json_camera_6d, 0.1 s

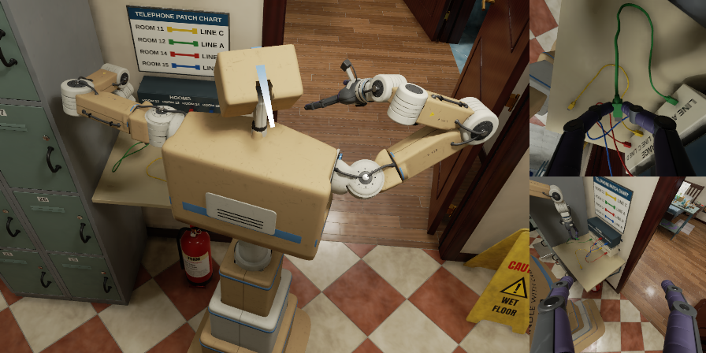R 179 -230 1288, -48 -10 87, 77 -53 36, 126, tips 0 -74 146, 0 74 147. L -454 -143 1749, 16 62 77, -42 -66 62, 8, tips 0 12 145, 0 -13 146. Base. Camera 1383, 4 -67 -74
{"right": {"position": [0.179, -0.230, 1.288], "rotation": [-0.425, -0.844, -0.326, 0.770, -0.527, 0.360], "gripper": 0.126, "thumb": [0.000, -0.074, 0.146], "index": [0.000, 0.074, 0.147]}, "left": {"position": [-0.454, -0.143, 1.749], "rotation": [-0.895, 0.418, -0.154, -0.416, -0.661, 0.625], "gripper": 0.008, "thumb": [0.000, 0.012, 0.145], "index": [0.000, -0.013, 0.146]}, "base": [0.000, 0.000, 0.000]}

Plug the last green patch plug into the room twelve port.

{"right": {"position": [0.179, -0.230, 1.288], "rotation": [-0.424, -0.845, -0.326, 0.770, -0.526, 0.361], "gripper": 0.126, "thumb": [0.000, -0.074, 0.146], "index": [0.000, 0.074, 0.147]}, "left": {"position": [-0.430, -0.165, 1.755], "rotation": [-0.706, 0.629, -0.325, -0.697, -0.535, 0.478], "gripper": 0.000, "thumb": [0.000, -0.013, 0.131], "index": [0.000, 0.023, 0.123]}, "base": [0.000, 0.000, 0.000]}
